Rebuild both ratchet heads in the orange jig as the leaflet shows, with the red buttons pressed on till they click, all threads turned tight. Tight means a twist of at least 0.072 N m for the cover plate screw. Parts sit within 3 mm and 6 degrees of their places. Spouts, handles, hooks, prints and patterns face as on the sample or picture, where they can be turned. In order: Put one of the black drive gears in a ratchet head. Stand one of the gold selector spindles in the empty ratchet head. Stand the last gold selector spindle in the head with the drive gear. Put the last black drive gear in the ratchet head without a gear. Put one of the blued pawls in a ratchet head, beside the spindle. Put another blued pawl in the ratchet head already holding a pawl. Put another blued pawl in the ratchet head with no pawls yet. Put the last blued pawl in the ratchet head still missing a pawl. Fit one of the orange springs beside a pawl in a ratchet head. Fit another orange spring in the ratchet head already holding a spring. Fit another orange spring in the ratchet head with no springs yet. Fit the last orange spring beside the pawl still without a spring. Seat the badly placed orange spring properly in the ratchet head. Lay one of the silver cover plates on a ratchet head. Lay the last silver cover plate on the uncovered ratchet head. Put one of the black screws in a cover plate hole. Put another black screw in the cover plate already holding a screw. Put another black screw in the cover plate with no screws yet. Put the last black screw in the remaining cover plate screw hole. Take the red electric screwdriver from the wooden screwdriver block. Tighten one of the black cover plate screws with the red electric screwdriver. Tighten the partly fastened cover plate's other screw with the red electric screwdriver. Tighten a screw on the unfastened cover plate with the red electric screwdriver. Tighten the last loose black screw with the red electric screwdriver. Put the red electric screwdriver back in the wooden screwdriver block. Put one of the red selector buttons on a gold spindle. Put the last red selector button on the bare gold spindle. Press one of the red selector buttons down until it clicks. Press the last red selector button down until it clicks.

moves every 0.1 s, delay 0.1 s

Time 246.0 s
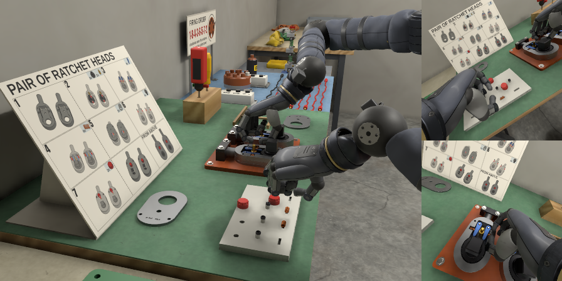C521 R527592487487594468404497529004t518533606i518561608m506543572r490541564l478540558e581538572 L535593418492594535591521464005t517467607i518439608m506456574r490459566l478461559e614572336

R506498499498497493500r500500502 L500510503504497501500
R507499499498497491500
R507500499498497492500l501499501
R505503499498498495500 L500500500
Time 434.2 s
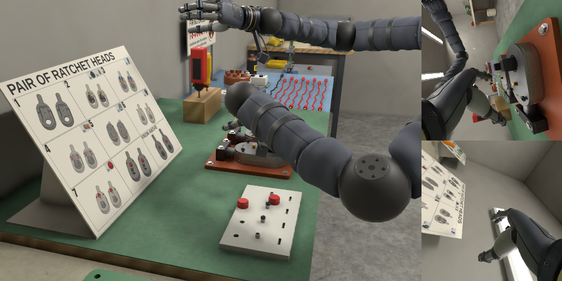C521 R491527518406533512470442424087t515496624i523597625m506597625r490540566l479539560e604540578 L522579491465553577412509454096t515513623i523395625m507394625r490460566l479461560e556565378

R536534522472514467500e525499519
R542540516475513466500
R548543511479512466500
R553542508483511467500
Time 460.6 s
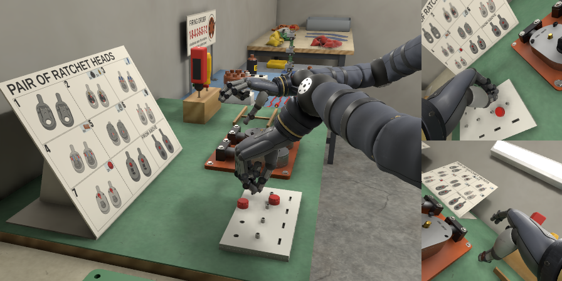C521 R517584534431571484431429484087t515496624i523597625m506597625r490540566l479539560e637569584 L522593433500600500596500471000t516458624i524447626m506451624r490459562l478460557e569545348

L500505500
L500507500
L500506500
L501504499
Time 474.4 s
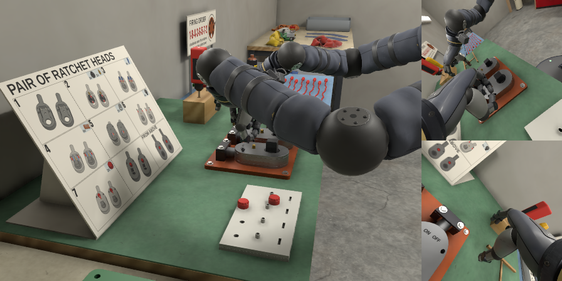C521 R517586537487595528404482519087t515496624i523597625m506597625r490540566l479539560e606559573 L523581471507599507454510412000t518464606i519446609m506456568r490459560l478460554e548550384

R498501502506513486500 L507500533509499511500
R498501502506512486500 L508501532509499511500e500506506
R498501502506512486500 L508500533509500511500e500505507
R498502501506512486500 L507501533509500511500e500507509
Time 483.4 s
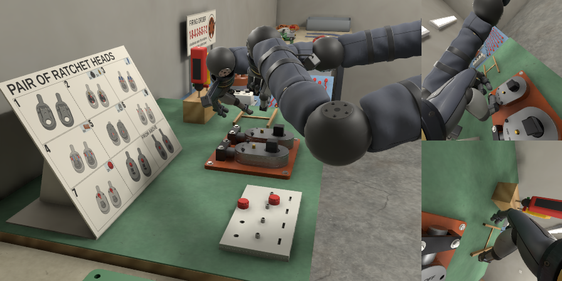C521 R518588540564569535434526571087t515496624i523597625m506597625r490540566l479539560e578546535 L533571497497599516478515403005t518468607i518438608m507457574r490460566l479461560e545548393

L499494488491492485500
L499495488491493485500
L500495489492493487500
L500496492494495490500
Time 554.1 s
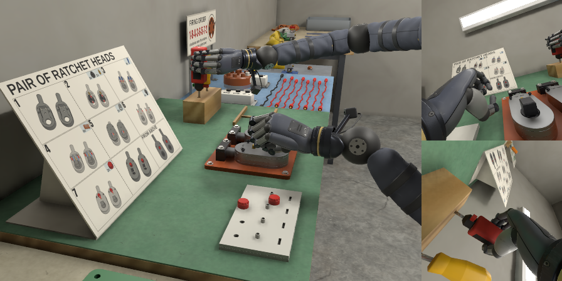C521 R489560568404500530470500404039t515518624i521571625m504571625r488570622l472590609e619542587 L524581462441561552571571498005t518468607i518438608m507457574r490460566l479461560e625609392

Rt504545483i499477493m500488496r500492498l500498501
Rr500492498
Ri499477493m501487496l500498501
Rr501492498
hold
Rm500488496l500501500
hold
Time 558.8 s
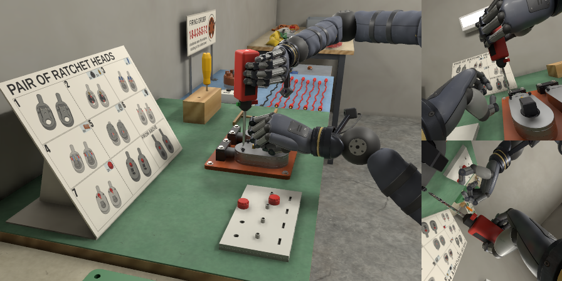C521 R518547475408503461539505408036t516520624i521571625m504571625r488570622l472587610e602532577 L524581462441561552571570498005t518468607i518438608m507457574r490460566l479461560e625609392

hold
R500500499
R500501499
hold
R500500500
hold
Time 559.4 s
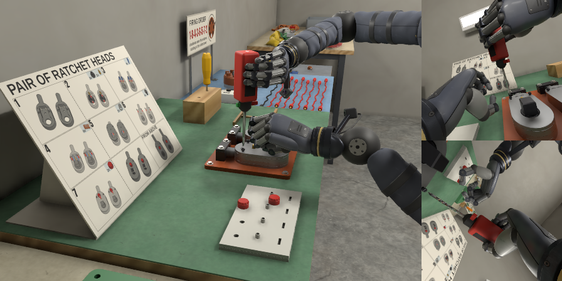C521 R518548475408503461539505408036t516520624i521571625m504571625r488570622l472587610e601532577 L524581462441561552571570498005t518468607i518438608m507457574r490460566l479461560e625609392

hold
R500500499
R500502499
R500503499
R500503500
R501504500
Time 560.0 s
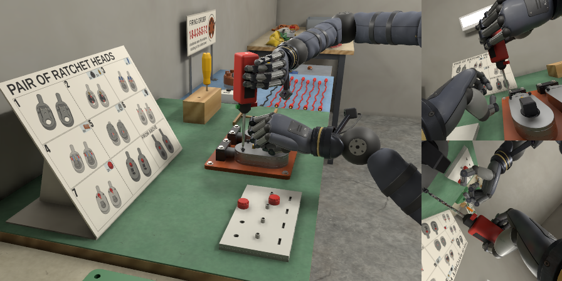C521 R517549474408503461539505408036t516520624i521571625m504571625r488570622l472587610e601533576 L524581462441561552571570498005t518468607i518438608m507457574r490460566l479461560e625609392

R501505500e500502500
R501504500e500501500
R500505500e500501500
Re500501500
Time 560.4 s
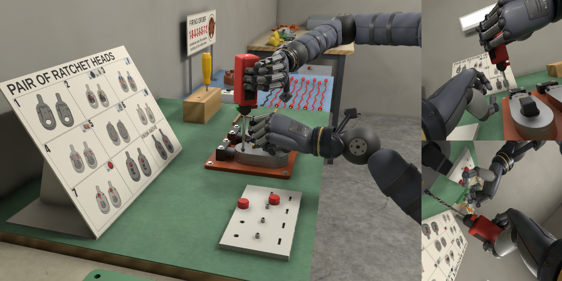C521 R518550474408502461539505408036t514520624i521571625m504571625r487570622l472587610e601534576 L524581462441561552571571498005t518468607i518438608m507457574r490460566l479461560e625609393

R499505501
hold
hold
hold
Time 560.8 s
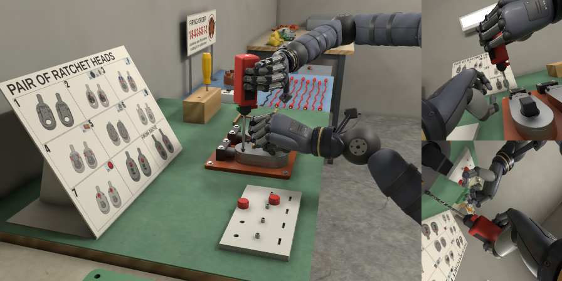C521 R518550474408502461539505408036t514520624i521571625m504571625r487571622l472587610e601534576 L524581462441561552571571498005t518468607i518438608m507457574r490460566l479461560e625609392

hold
hold
hold
hold
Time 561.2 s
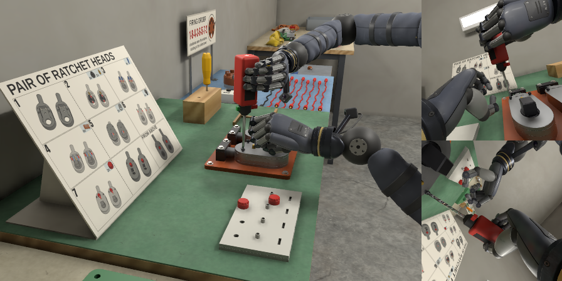C521 R518550474408502461539505408036t514520624i521571625m504571625r487571622l472587610e601534576 L524581462441561552571571498005t518468607i518438608m507457574r490460566l479461560e625609393

hold
R500505501
hold
hold
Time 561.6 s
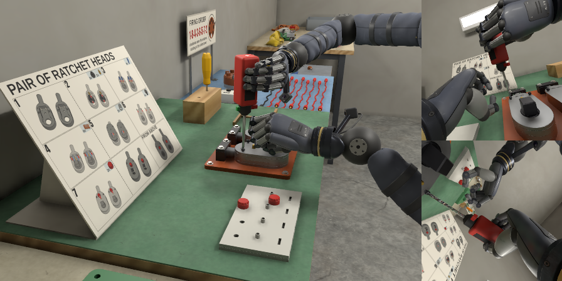C521 R518550474408502461539505408036t514520624i521571625m504571625r487571622l472587610e601534576 L524581462441561552571571498005t518468607i518438608m507457574r490460566l479461560e625609392

hold
hold
hold
R499505501
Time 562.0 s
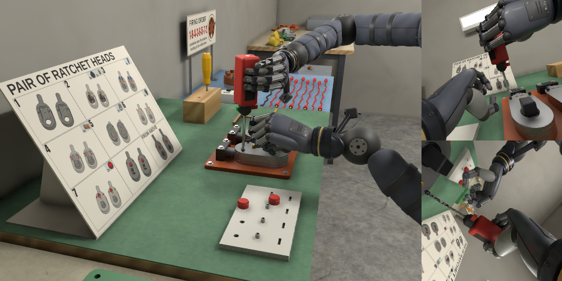C521 R518550474408502461539505408036t514520624i521571625m504571625r487571622l472587610e601534576 L524581462441561552571571498005t518468607i518438608m507457574r490460566l479461560e625609392

R499506501
hold
hold
hold
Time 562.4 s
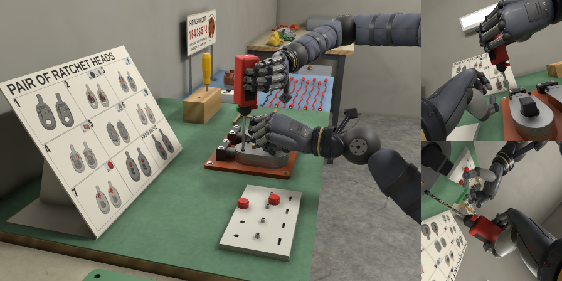C521 R518550474408502461539505408036t514520624i521571625m504571625r487571622l472587610e601535576 L524581462441561552571571498005t518468607i518438608m507457574r490460566l479461560e625609393

hold
hold
hold
R500506502
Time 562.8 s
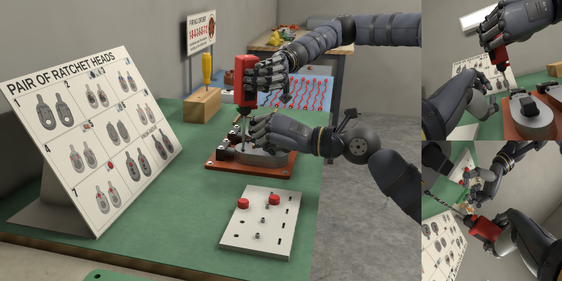C521 R518550474408502461539505408036t514520624i521571625m504571625r487571622l472587610e601535576 L524581462441561552571571498005t518468607i518438608m507457574r490460566l479461560e625609393

hold
hold
R499506501
Rt502542483m501488497
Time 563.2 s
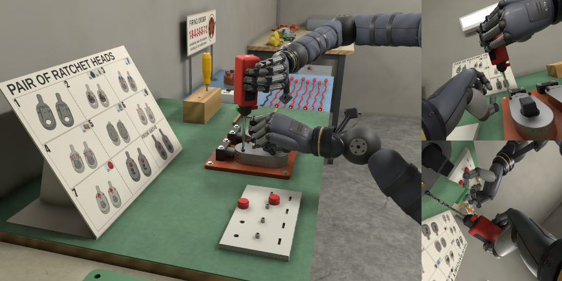C521 R518550474408502461539505408036t514520624i521571625m504571625r487571622l472587610e601535576 L525581462441561552571571498005t518468607i518438608m507457574r490460566l479461560e625609393

hold
hold
hold
hold
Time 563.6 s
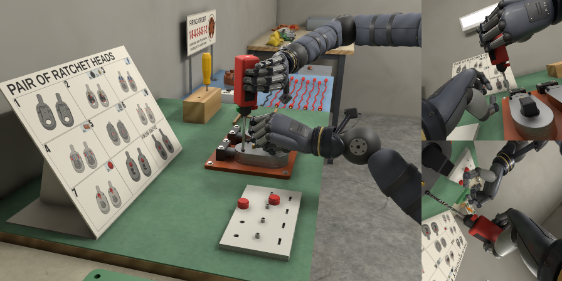C521 R518550474408502461539505408036t514520624i521571625m504571625r487571622l472587610e601535576 L524581462441561552571571498005t518468607i518438608m507457574r490460566l479461560e625609393

hold
R499506501
hold
hold
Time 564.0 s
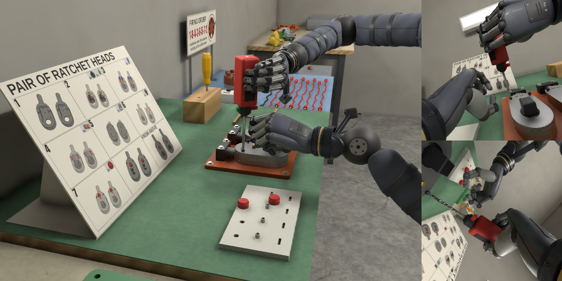C521 R518550474408502461539505408036t514520624i521571625m504571626r487571622l472587610e601535576 L525581462441561552571571498005t518468607i518438608m507457574r490460566l479461560e625609393

hold
hold
R500506501
hold
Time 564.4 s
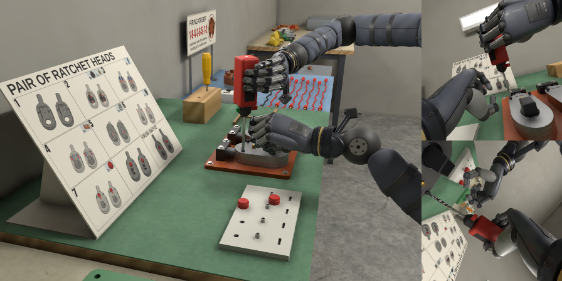C521 R518551474408502461539505408036t514520624i521571625m504571626r487571622l472587610e601535576 L524581462441561552571571498005t518468607i518438608m507457574r490460566l479461560e625609393

Rt503542483m501488496
hold
hold
hold
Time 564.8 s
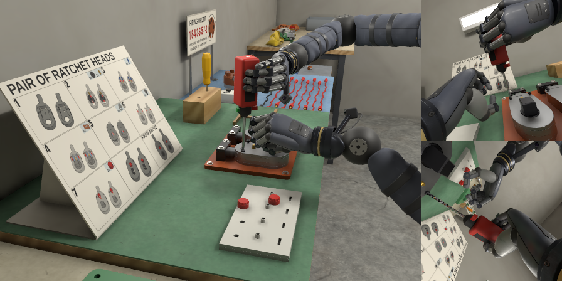C521 R518551474408502461539505408036t514520624i521571625m504571625r487571622l472587610e601535576 L524581462441561552571571498005t518468607i518438608m507457574r490460566l479461560e625609393

hold
R499506502
hold
hold
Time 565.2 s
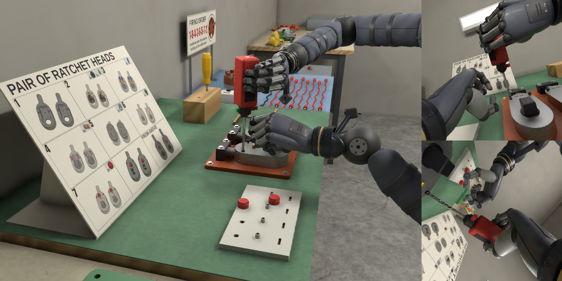C521 R518551474408502461539505408036t514520624i521571625m504571625r487571622l472587610e601535576 L524581462441561552571571498005t518468607i518438608m507457574r490460566l479461560e625609393

hold
hold
R500506501
hold
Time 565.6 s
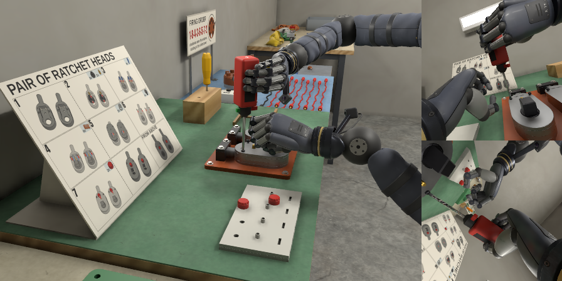C521 R518551474408502461539505408036t514520624i521571625m504571625r487571622l472587610e601535576 L524581462441561552571571498005t518468607i518438608m507457574r490460566l479461560e625609393

hold
hold
Rt504542483
hold
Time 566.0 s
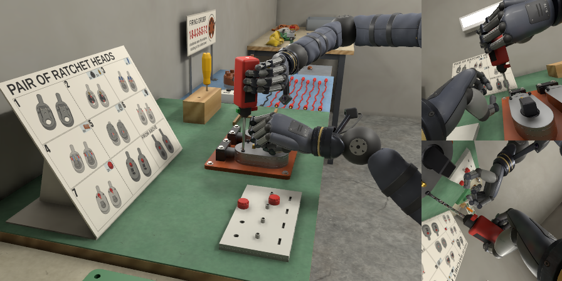C521 R518551474408502461539505408036t514520624i521571625m504571625r487571622l472587610e601535576 L524581462441561552571571498005t518468607i518438608m507457574r490460566l479461560e625609393

hold
hold
hold
hold
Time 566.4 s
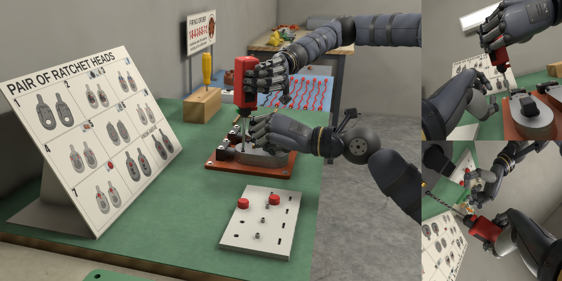C521 R518551474408502460540505408036t515520624i521571625m504571625r487570622l472587610e601535576 L524581462441561552571571498005t518468607i518438608m507457574r490460566l479461560e625609393

R500506502
hold
hold
hold
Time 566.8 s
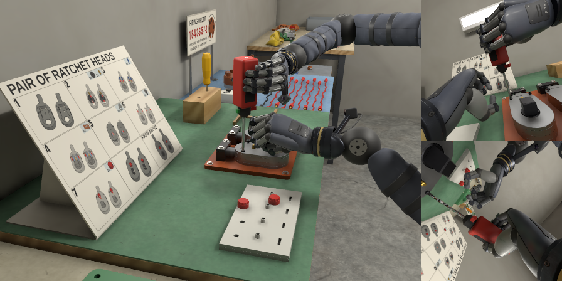C521 R518551473409501459541505409036t515519624i521570625m504570624r487569621l472587610e601534576 L524581462441561552571571498005t518468607i518438608m507457574r490460566l479461560e625609392

hold
hold
hold
R499503502t504544482m500490498r500494499
R499501502
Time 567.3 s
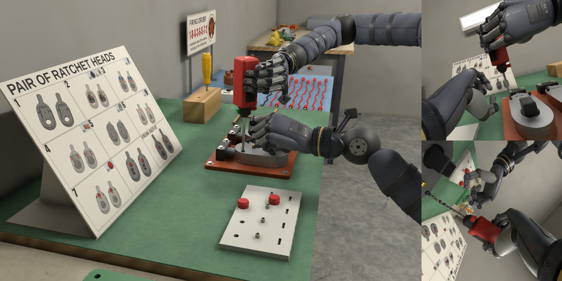C521 R518551474409502459541505409036t515519624i521570625m504570625r487569621l472587610e601534576 L524581462441561552571571498005t518468607i518438608m507457574r490460566l479461560e625609393

R499500502500501499500
R499499502500499499500
R499498502500497499500
R499498502500496500500
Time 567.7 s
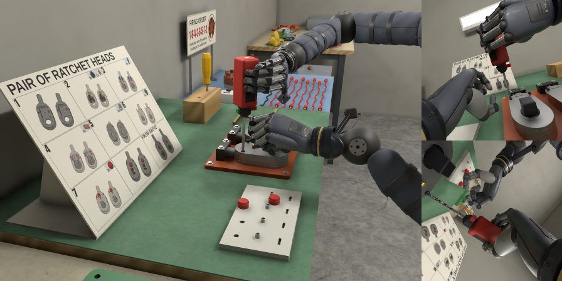C521 R518551474410503457543505410036t516519624i521570625m503570625r487569622l472587610e600530576 L524581462441561552571570498005t518468607i518438608m507457574r490460566l479461560e625609393

R500497501500495500500
R501496500500496500500
R501494500500497500500
R501493500
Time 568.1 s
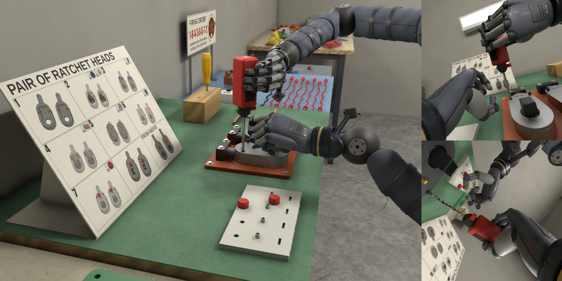C521 R518550474413503451550505413036t517520624i521571625m504570625r487569622l472587610e600526575 L524581462441561552571570498005t518468607i518438608m507457574r490460566l479461560e625609393

R501495500t501543482r501493498
hold
hold
R500499500
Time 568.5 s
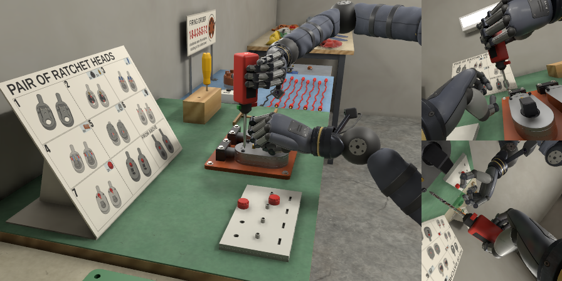C521 R518549474413503450550505413036t517520624i521571625m504570625r487569622l472587610e600525575 L524581462441561552571570498005t518468607i518438608m507457574r490460566l479461560e625609393

hold
R501497502
R503494506500502500500
R505492515501504501500t500543482i499476492m501489496
R508491523501506501500
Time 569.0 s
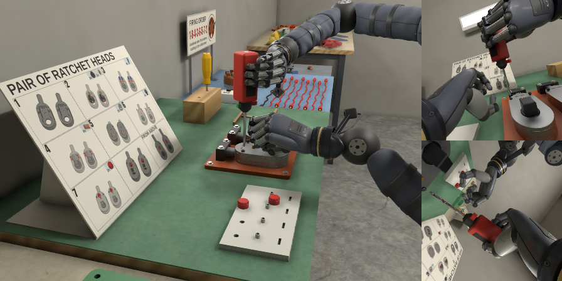C521 R518547476412503452548505412036t517520624i521571625m504570625r487569622l472587610e602524577 L524582462441561552571570498005t518468607i518438608m507457574r490460566l479461560e625609392

R509494527501507501500
R509500524501506501500
R505503516500504500500
R502503508500502500500
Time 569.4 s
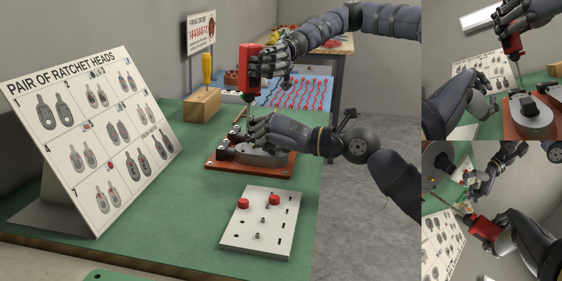C521 R522546488408502461539506408036t517520624i521571625m504570625r487569622l472587610e611526584 L524581462441561552571571497005t518468607i518438608m507457574r490460566l479461560e625609392

hold
hold
Rt499543482
hold
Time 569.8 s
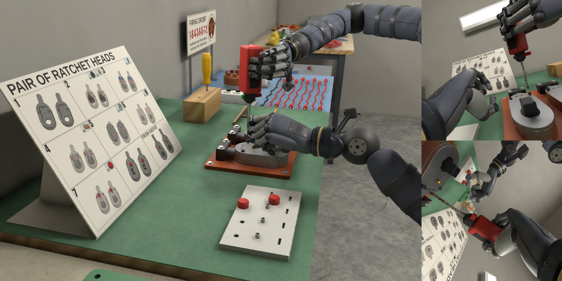C521 R522546488408502461539507408036t516520624i521571625m504570625r487569622l472587610e611526584 L524581462441561552571570498005t518468607i518438608m507457574r490460566l479461560e625609392

hold
R501500500
R501501500
R501502500
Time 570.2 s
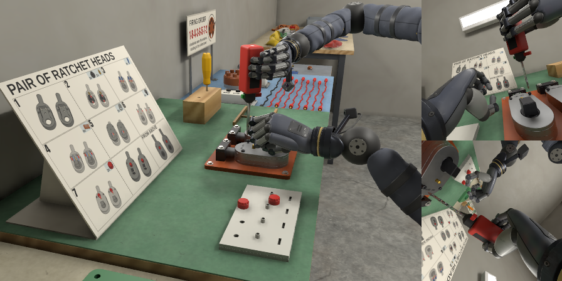C521 R522547488408502461539507408036t516520624i521571625m504570625r487570622l472587610e611526584 L524581462441561552571570498005t518468607i518438608m507457574r490460566l479461560e625609393

R501502500
hold
hold
hold
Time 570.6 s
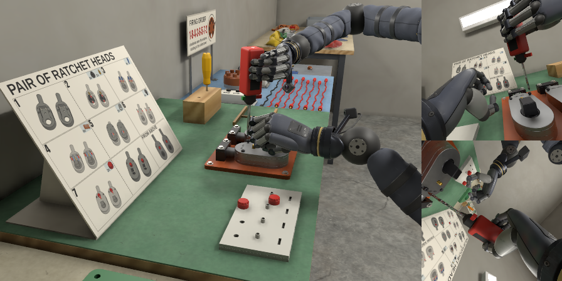C521 R522548488408502461539507408036t516520624i521571625m504570625r487570622l472587610e611527584 L524581462441561552571570498005t518468607i518438608m507457574r490460566l479461560e625609393

R501499499
R501499498
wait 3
R501500500
R501502499
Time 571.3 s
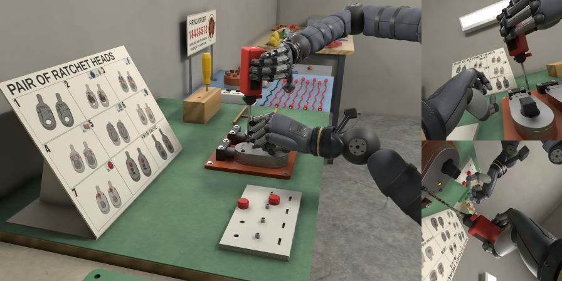C521 R522548488408502461539507408036t516520624i521571625m504570625r487570622l472587610e611527584 L524581462441561552571570498005t518468607i518438608m507457574r490460566l479461560e625609393

R501503499
R501504500
R501505500
R500505500
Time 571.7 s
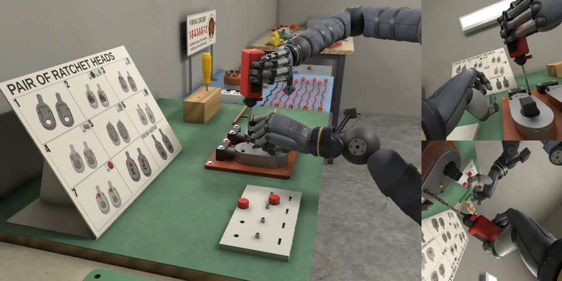C521 R523550488408502461539507408036t515520624i521571625m504570625r487570622l472587610e611529584 L524581462441561552571570498005t518468607i518438608m507457574r490460566l479461560e625609393

R500504500
hold
hold
R500503501
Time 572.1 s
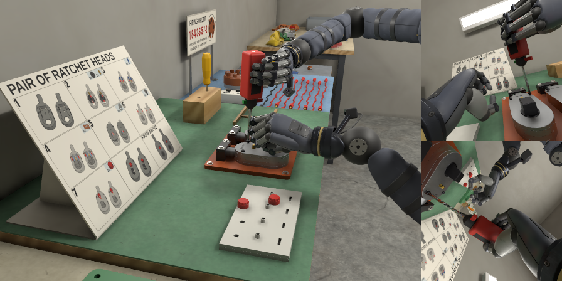C521 R523550487408501461539507408036t515520624i520571625m504571625r487570622l472587610e611530584 L524581462441561552571571498005t518468607i518438608m507457574r490460566l479461560e625609392

hold
hold
hold
R499504501
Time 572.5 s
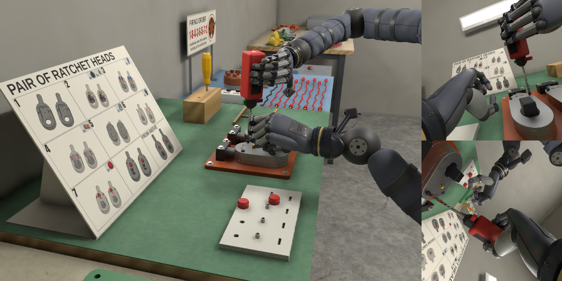C521 R523550487408501461539506408036t514520624i520571625m504571625r487570622l472587610e611530584 L524581462441561552571571498005t518468607i518438608m507457574r490460566l479461560e625609392

hold
hold
hold
hold
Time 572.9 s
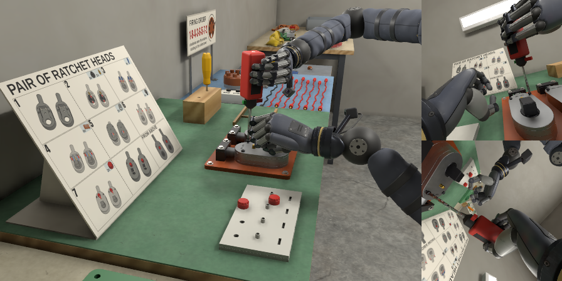C521 R522550487408501461539506408036t514520624i520571625m504571625r487570622l472587610e611530584 L524581462441561552571571498005t518468607i518438608m507457574r490460566l479461560e625609393

hold
hold
hold
hold
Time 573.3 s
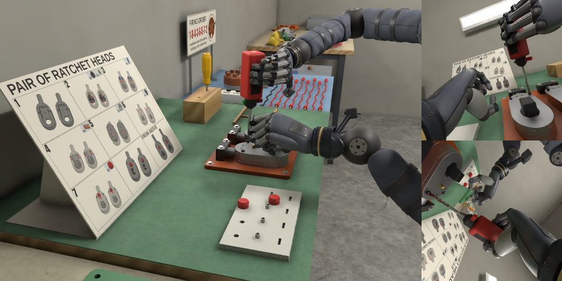C521 R522550487408501461539506408036t514520624i520571625m504571625r487570622l472587610e611530584 L524581462441561552571571498005t518468607i518438608m507457574r490460566l479461560e625609393

hold
R500505500e500499500
Re499499500 Le500499500
R500506501
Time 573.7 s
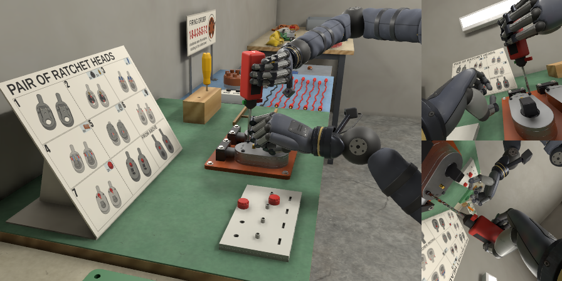C521 R523550487408501461539506408036t514520624i520571625m504571625r487570622l472587610e611530584 L525582462441561552571571498005t518468607i518438608m507457574r490460566l479461560e625608392

hold
hold
hold
hold
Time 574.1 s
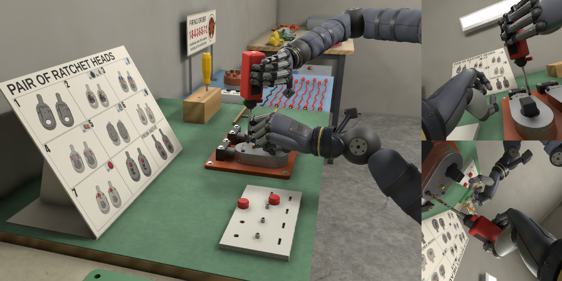C521 R523550487408501461539506408036t514520624i520571625m504571625r487570622l472587610e611530584 L524581462441561552571571498005t518468607i518438608m507457574r490460566l479461560e625609392

R500506501
hold
hold
hold
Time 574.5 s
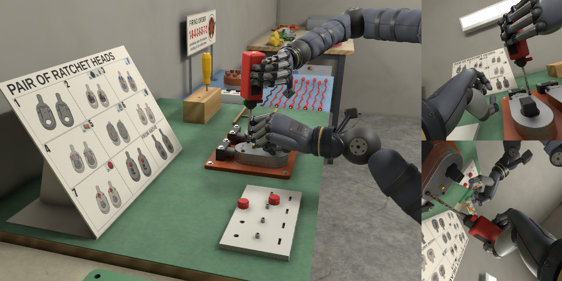C521 R523551487408501461539506408036t514520624i520571625m504571625r487570622l472587610e611530584 L525581462441561552571571498005t518468607i518438608m507457574r490460566l479461560e625609392

hold
hold
hold
hold
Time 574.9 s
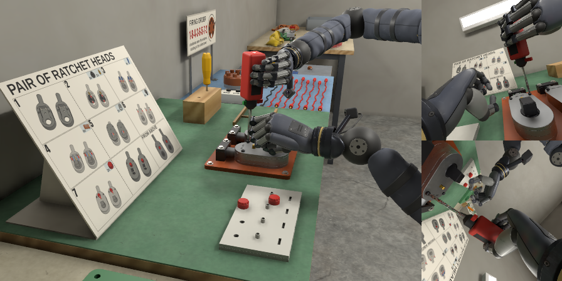C521 R523551487408501461539506408036t514520624i520571625m504571625r487570622l472587610e611530584 L524581462441561552571571498005t518468607i518438608m507457574r490460566l479461560e625609392

R499506501
hold
hold
hold
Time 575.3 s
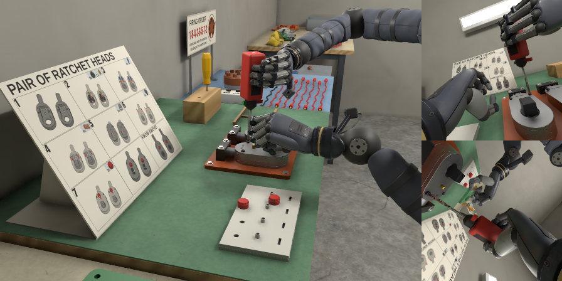C521 R523551487408501461539506408036t514520624i520571625m504571625r487570622l472587610e611530584 L525581462441561552571571498005t518468607i518438608m507457574r490460566l479461560e625609392

hold
hold
hold
Rt503543482r501493498
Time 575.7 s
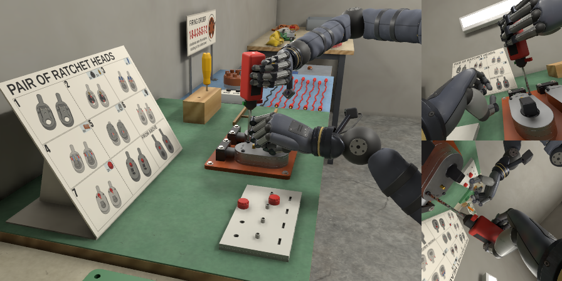C521 R523551487408501461539506408036t514520624i520571625m504571625r487570622l472587610e611530584 L525581462441561552571571498005t518468607i518438608m507457574r490460566l479461560e625609392

hold
R500506502
hold
hold
